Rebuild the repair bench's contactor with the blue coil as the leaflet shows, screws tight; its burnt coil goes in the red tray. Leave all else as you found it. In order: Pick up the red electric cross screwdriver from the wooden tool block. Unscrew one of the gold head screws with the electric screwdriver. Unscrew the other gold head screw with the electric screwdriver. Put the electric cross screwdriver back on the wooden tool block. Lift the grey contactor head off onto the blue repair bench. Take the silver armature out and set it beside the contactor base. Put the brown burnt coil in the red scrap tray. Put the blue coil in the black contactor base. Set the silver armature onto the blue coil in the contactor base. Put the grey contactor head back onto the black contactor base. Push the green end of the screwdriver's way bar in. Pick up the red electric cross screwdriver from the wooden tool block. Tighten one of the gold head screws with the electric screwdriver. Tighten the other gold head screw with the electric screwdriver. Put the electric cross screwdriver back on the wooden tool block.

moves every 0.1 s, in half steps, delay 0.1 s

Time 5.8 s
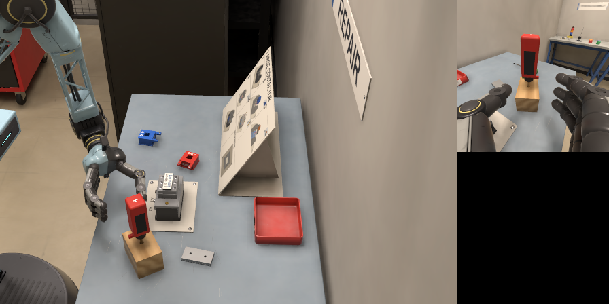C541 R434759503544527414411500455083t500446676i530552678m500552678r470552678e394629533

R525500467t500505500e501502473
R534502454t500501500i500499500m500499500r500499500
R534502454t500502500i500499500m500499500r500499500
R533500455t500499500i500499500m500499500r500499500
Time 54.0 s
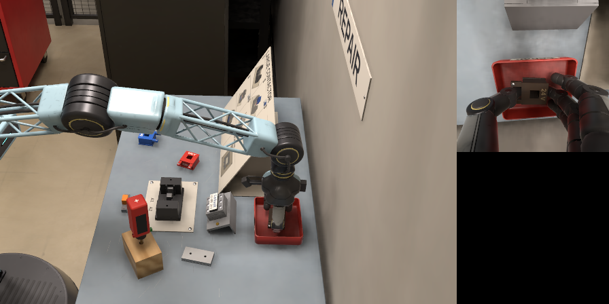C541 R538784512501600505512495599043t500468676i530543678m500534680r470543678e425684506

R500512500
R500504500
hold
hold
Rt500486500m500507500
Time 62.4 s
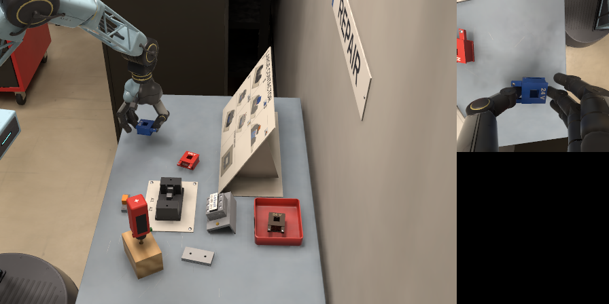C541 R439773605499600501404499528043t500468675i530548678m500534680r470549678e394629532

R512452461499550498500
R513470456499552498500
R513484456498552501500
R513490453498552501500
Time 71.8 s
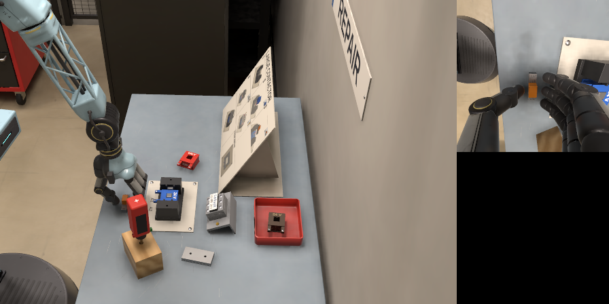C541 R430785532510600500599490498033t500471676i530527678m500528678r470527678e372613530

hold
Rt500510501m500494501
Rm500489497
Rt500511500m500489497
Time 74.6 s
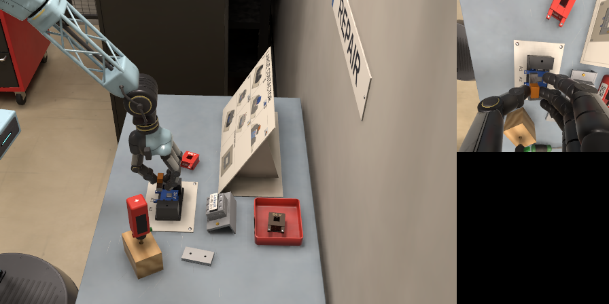C541 R458764532509600500600491497011t500484675i530527678m500518676r470527678e370611528

R523524499
R507524499
R500516500
hold
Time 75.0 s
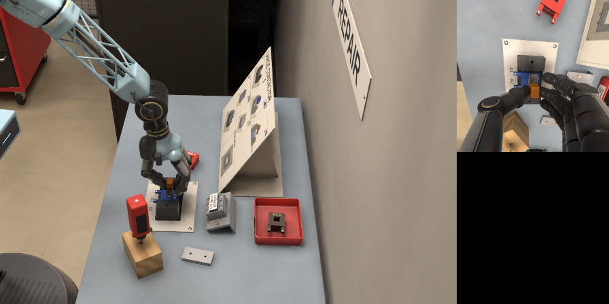C541 R462769532510600500599490497011t500484675i530527678m500518676r470527678e376615528

hold
hold
R494504499501502494500
R492510499500504490500
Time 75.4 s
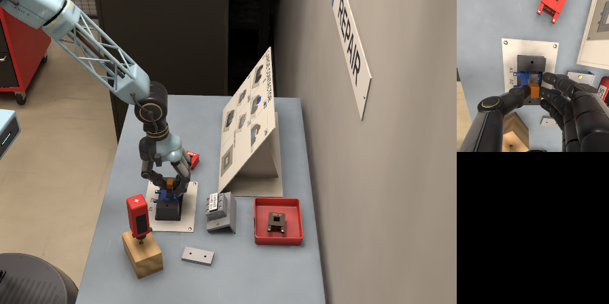C541 R462770532511599500599489497011t500484675i530527678m500518676r470527678e377616528

R490512498500504490500
R496512498499502493500
R499512498
R499512498
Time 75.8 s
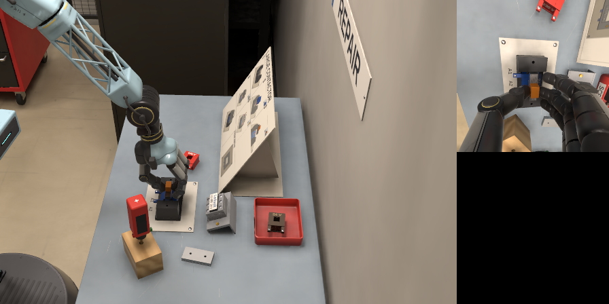C541 R461772531516599500599484495011t500484675i530527678m500518676r470527678e376615528

R498510501
R500510500
R500506500
hold
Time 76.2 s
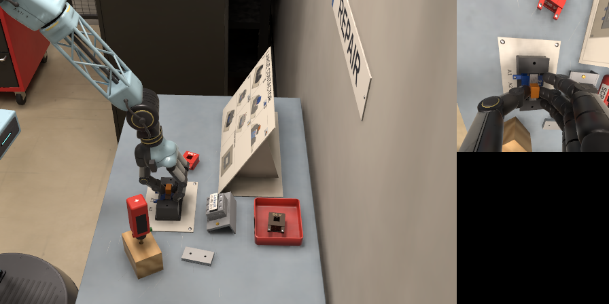C541 R461774531516599500599484495011t500484675i530527678m500518676r470527678e377616529

hold
Rt500492499m500505499
Rt500494498
Rt500494498m500505499
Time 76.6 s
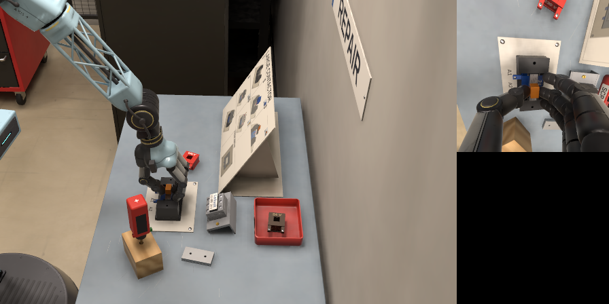C541 R461774531516599500599484495015t500482675i530527678m500520676r470527678e377616529

R500500500t500490499m500507500
Rt500490502m500506502
hold
hold
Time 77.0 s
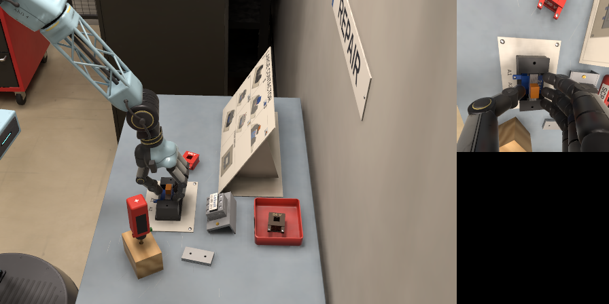C541 R461774531516599500599484495032t500472674i530527678m500528677r470527678e377616529

Rm500500501
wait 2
R500478500t500496501i500505500m500503501r500505500
R503454497t500493501i500509500m500507501r500508500
R519446492501500494500t500490500i500511500m500510500r500511500
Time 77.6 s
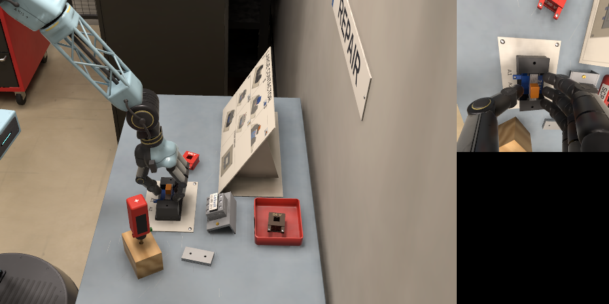C541 R461773531516599500599484495037t500469676i530528678m500529678r470528678e377616529

R543456483500500487500t500489500i500511500m500511500r500511500
R568476473499498483500t500488500i500511500m500511500r500511500
R586490466498498478500
R592502464498500476500
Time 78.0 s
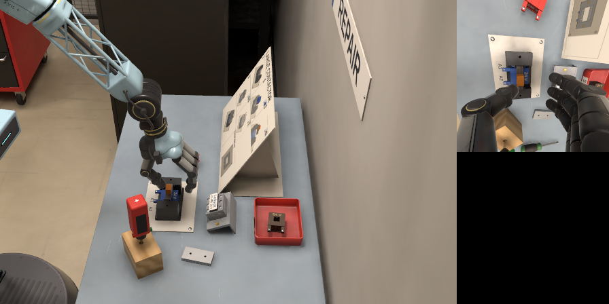C541 R469764528524597500597476496061t500457676i530541679m500541679r470541678e373613527

R589506466498500476500
R569518474498500481500
R551530484498500488500
R532538492
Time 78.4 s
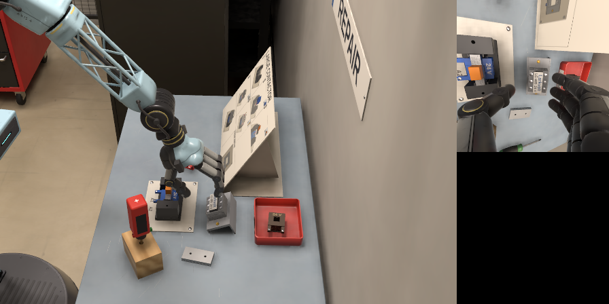C541 R486765522537593499593463496069t500453676i530545678m500545679r470545678e380618524

R519532498
R507518499500500497500
hold
hold
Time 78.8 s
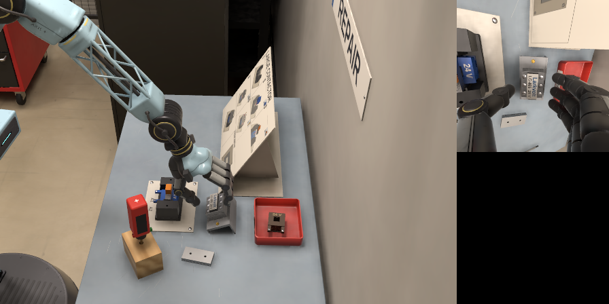C541 R491771521539592498592461496070t500452676i530545678m500545679r470545678e386623524

R500500500
R500504500t500502500i500498500m500498500r500498500
R504516499t500503499m500498499
R510528500500498500500t500501500
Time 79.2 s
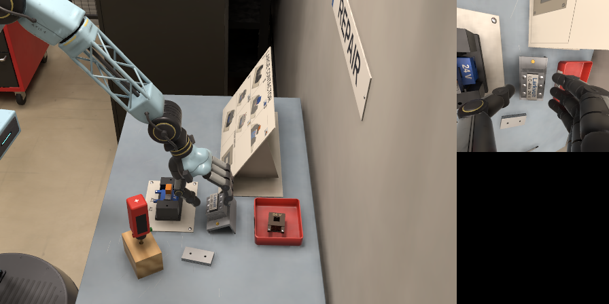C541 R491772521540592499592460496068t500453676i530545678m500545679r470545678e387623524

R514534499t500501500
R514532499
R510526500
R508522501
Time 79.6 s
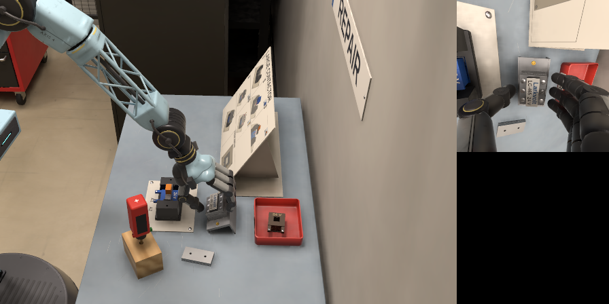C541 R494778521540592499592460497066t500454676i530544679m500543678r470544678e391627523

hold
R502504499
hold
R500500500
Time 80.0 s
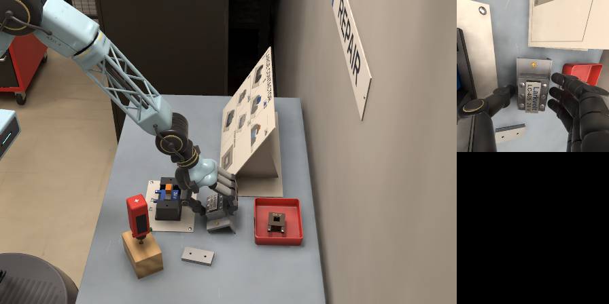C541 R495781521540592499592460497065t500454676i530544679m500543678r470544678e393629523

Rt500502500i500498500m500499501r500498500
Rt500505500i500495500m500495501r500495500
Ri500495500m500495500r500495500
Rt500505500i500494500m500495500r500495500
Rt500505500i500494500m500494500r500494500
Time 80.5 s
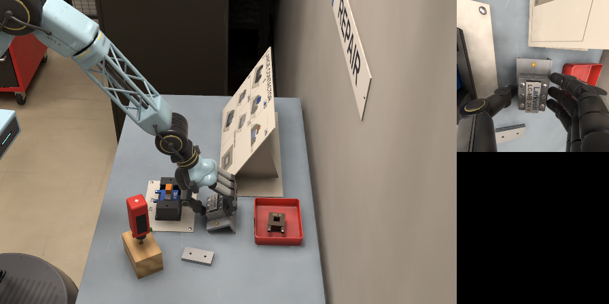C541 R495781521540592499592460497058t500458676i530539679m500539678r470539678e393629523

Rt500505500i500494500r500494500
Rt500505500i500494500m500494500r500494500
Rt500501500i500499500m500499500r500494500
Rt500507499i500496499m500496499r500496499
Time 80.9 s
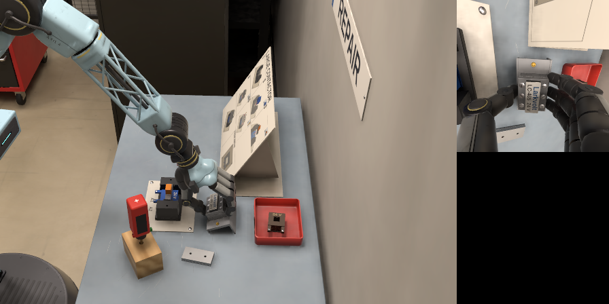C541 R495781521540592499592460497049t500462676i530534679m500534679r470534679e393629523

Rt500515496i500492498m500493498r500493498
Rt500521494i500489497m500490497r500490497
Rr500489497
Ri500487497m500488497r500488497
hold
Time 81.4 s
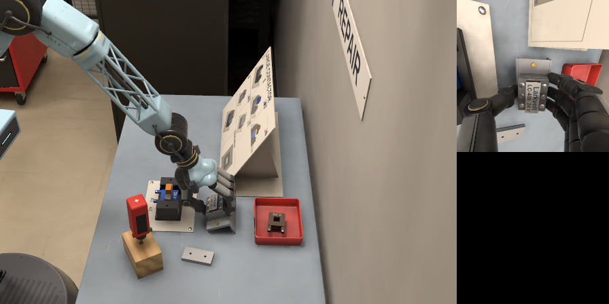C541 R495781521540592499591460497047t500464676i530534679m500534678r470534679e393629523

hold
R500480500
R500458500500500503500
R498436501501500507500
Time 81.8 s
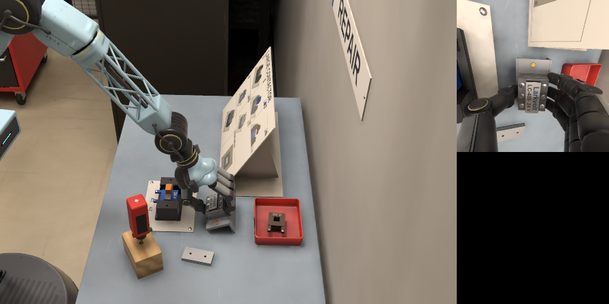C541 R495777521540592499592460497047t500464676i530534679m500534678r470534679e391627523

R493428504501500514500
R488416507500500526500
R482406512502500534500
R462412520502500537500
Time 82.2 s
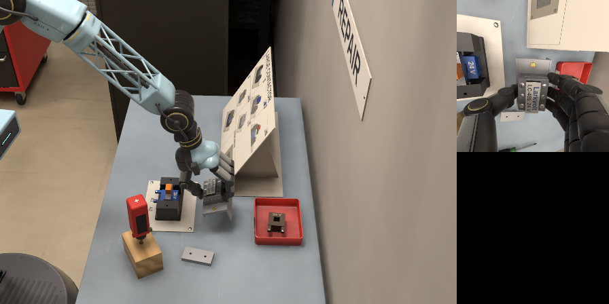C541 R492761523525597499597475497047t500464676i530534679m500534678r470534679e385622523

R441430523502500534500
R419458528500498526500
R408480529500498518500
R405494529501500514500
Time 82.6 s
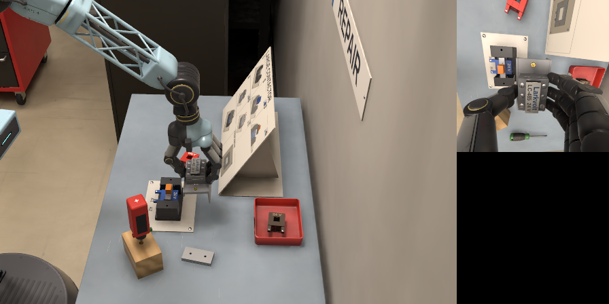C541 R479752527509600500600491498047t500464676i530534679m500534678r470534679e380618525

R415500526500500513500
R433514519500500510500
R456528513501500507500
R478534505
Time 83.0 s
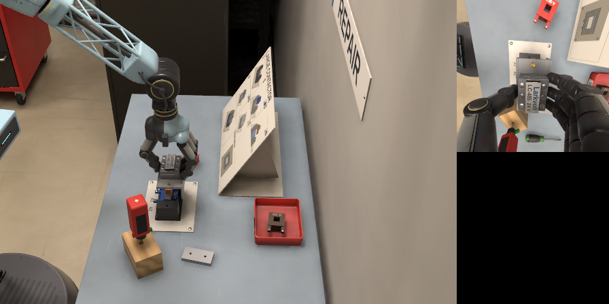C541 R463754531501600500600499497047t500464676i530534679m500534678r470534679e372613527

R493530501
R500518500
hold
R500498500
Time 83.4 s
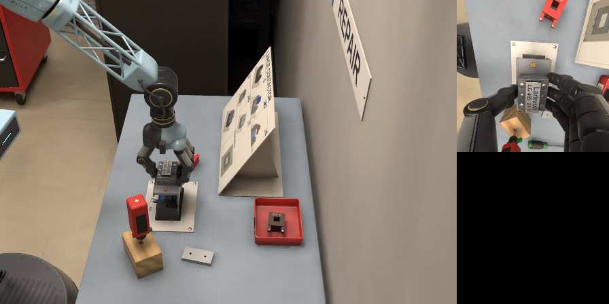C541 R462759532500600500600500497047t500464676i530534679m500534678r470534679e375614527

hold
hold
hold
R500508500
R500520500500500497500
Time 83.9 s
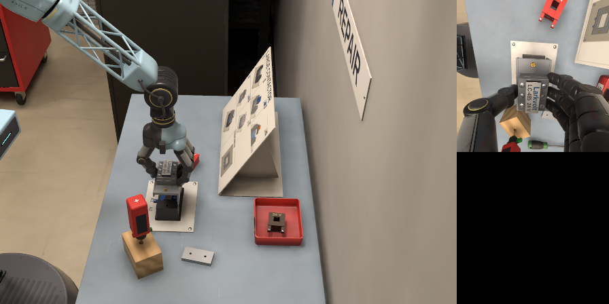C541 R462759532500600500600500497047t500464676i530534679m500534678r470534679e375614527

R500528500
R498528501
R498528501
R497526500
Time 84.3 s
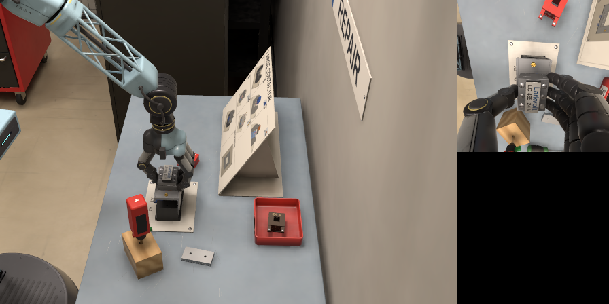C541 R462765532501600500600499497047t500464676i530534679m500534678r470534679e378617527

R497522500
R497516500
R498514501e508506491
R499512498
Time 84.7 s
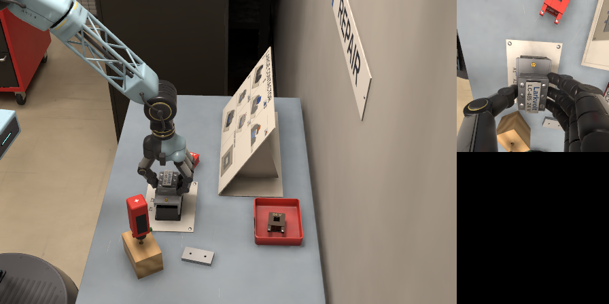C541 R462770532502600500600498497047t500464676i530534679m500534678r470534679e380618527

R499512498
R498512501500500500500
hold
hold
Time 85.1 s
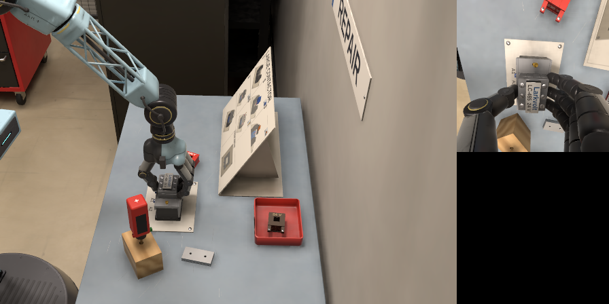C541 R462772532502600500600498497047t500464676i530534679m500534678r470534679e381619526

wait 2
R500502500t500515497i500490498m500491498r500491498
Rt500505499i500497499m500497499r500497499
Rt500499500i500501500m500501500r500501500
hold
Rt500499500i500501500m500501500r500501500
Rt500499500i500501500m500501500r500502500
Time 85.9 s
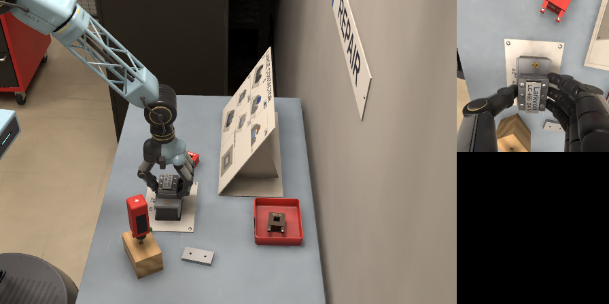C541 R462772532502600500600498497051t500462676i530536679m500536678r470535678e382619526

Rt500497500i500504500m500503500r500504500
R500500500t500493500i500509500m500507500r500509500
Rt500492500i500509499
Rt500496500i500504499r500504500
hold
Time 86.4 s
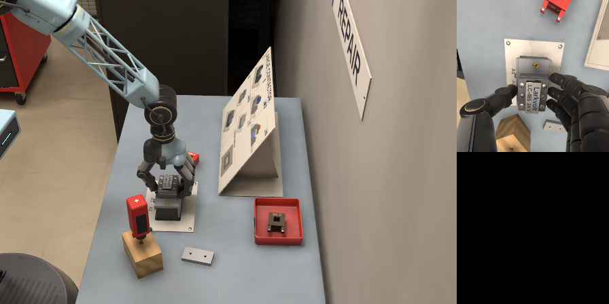C541 R462772532502600500600498497061t500456676i530543679m500541678r470542678e382619526

Ri500499500r500499500
Ri500499500
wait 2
R500476500t500496500i500503500m500504500r500504500
R500452500502502499500t500493500i500506500m500507500r500507500
R500438497505510496500i500506500
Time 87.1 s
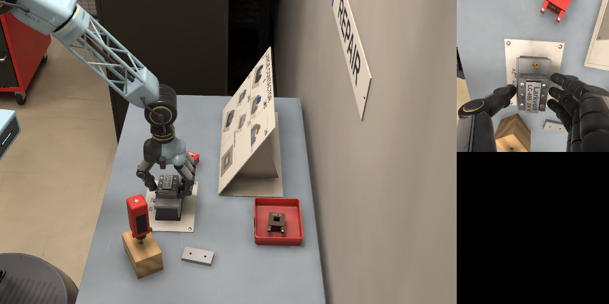C541 R462771532502600500600498497065t500455676i530543678m500543678r470543678e381619526

R499444496506522495500
R501462494512538493500
R501480494517550489500
R501494492520556486500
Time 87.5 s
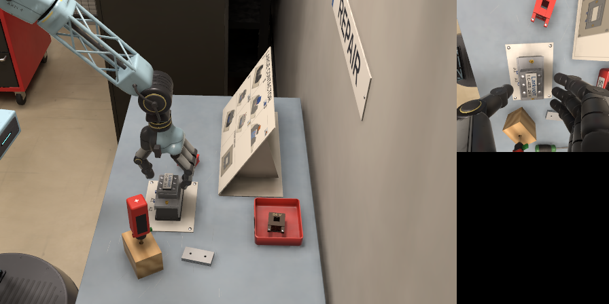C541 R462760532506600504598495482077t500449676i530549678m500549678r470549678e373613525

R501498492519556485500
R499498493519556485500
R499498493519556485500
R498498491517556483500
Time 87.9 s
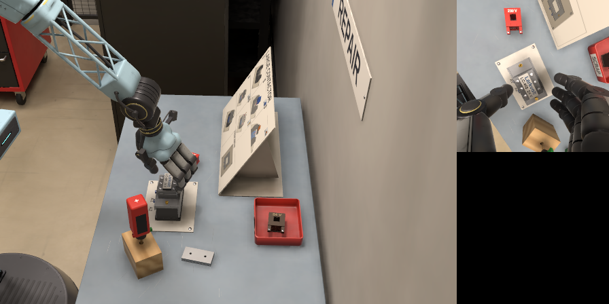C541 R462759530519597513583491445077t500449676i530549678m500549678r470549678e367610523

R498496491516558482500
R494496492514558483500
R492498491513556481500
R490498488511556478500
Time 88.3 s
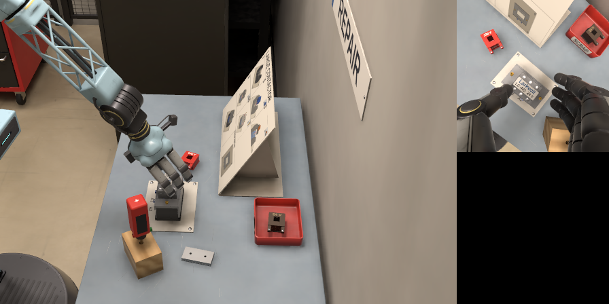C541 R462758529536592513552491415077t500449676i530549678m500549678r470549678e362608523

R487498485508556478500
R486496486505556478500
R484498484502556477500
R482496484498558476500
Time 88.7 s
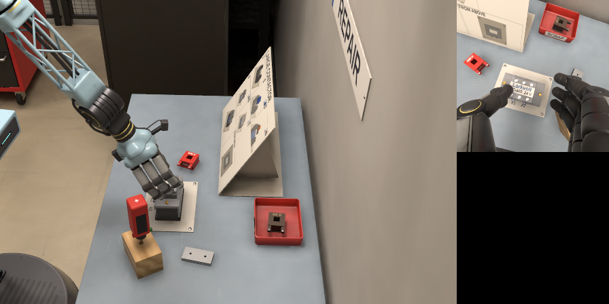C541 R460757525554584499509493401077t500449676i530549678m500549678r470549678e356605524

R479496481495556475500
R479498481492556475500
R478498477491556474500
R475498476490556475500
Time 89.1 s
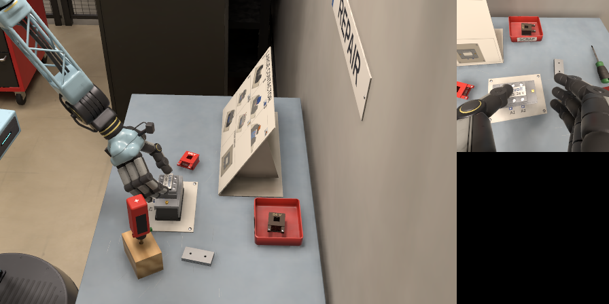C541 R457756521562575477473493404077t500448676i530549678m500549678r470549678e356605528

R473498476487556475500
R473502473484556474500
R472502469483554473500
R467504463477550472500
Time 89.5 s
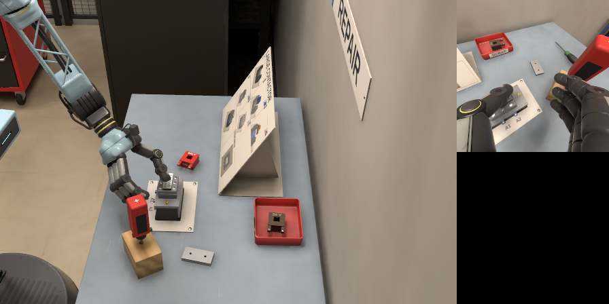C541 R451756515560561448437496422077t500448676i530549678m500549678r470549678e364608535

R462506456473546473500
R462510454470538476500
R465512454471528480500
R472510463476518486500
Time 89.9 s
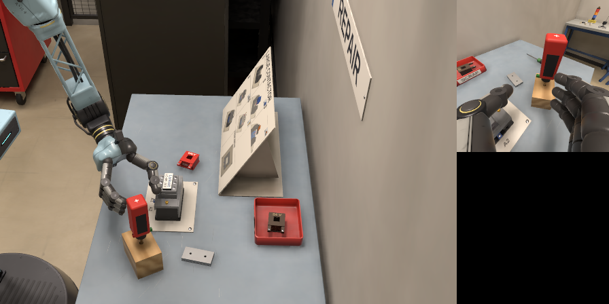C541 R442756504548538421414500448077t500448676i530549678m500549678r470549678e383620543

R482508478482510491500
R492504491491506495500
R497504497
hold
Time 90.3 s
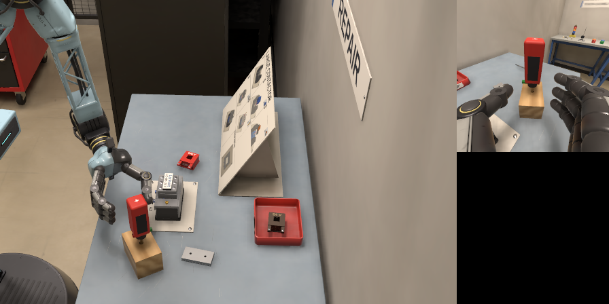C541 R439757500544527415411500454077t500448676i530549678m500549678r470549678e389625546

hold
R506506492496500508500
R513514481491500515500
R520522471489500522500
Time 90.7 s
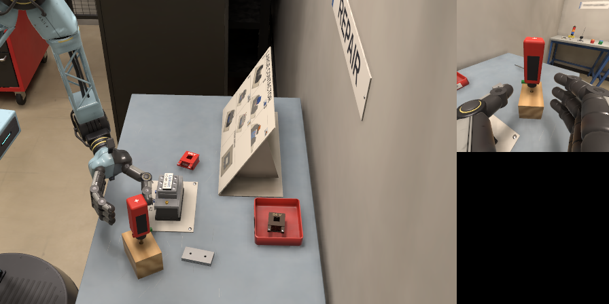C541 R439758499544527414411498454077t500448676i530549678m500549678r470549678e390626546

R523524468488500526500
R520520468489500522500
R519516466493500516500
R517510468495500509500
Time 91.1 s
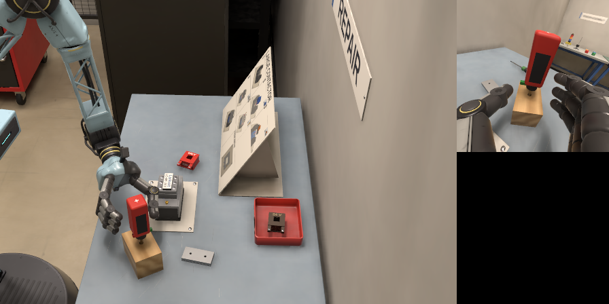C541 R444762492539526411413479456077t500448676i530549678m500549678r470549678e396632544

R516504469
R512502474
R511500478
R507500486
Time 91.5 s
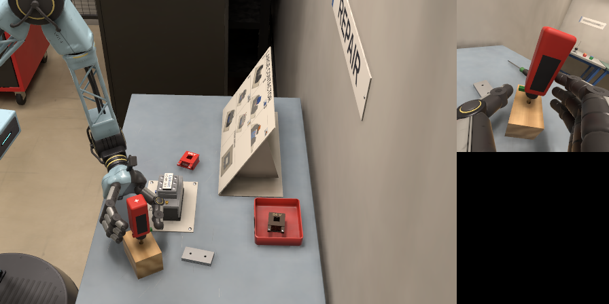C541 R447763487538526411413475456077t500448676i530549678m500549678r470549678e397633542

hold
hold
hold
Rt500514500m500491500
hold
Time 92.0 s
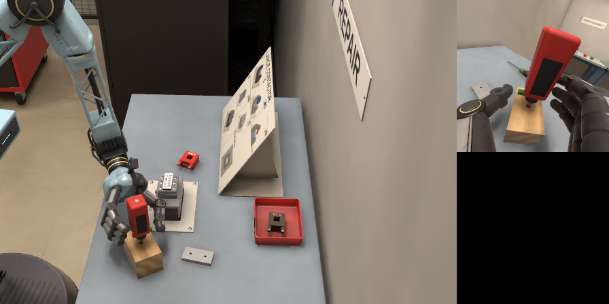C541 R448763485538526411414476456077t500448676i530549678m500549678r470549678e398633541

Rt500514500m500491500
Rt500512500m500492500
Rt500512500m500492500
Rt500512500m500492500
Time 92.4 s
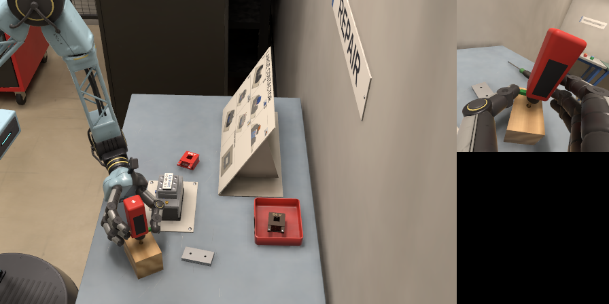C541 R448763485538526411414476456051t500464676i530549678m500538678r470549678e398633541

Rt500513499m500491500
hold
Rt500505498m500494499
Rt500502498
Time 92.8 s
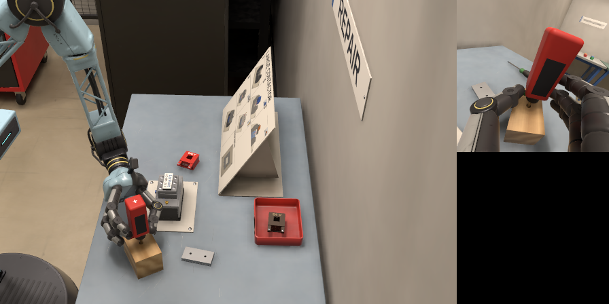C541 R448763485538526411413476456040t500472676i530549678m500535679r470549678e398633541

Rt500499498
Rt500497498
Rt500490499m500502500
Rt500487500m500509501
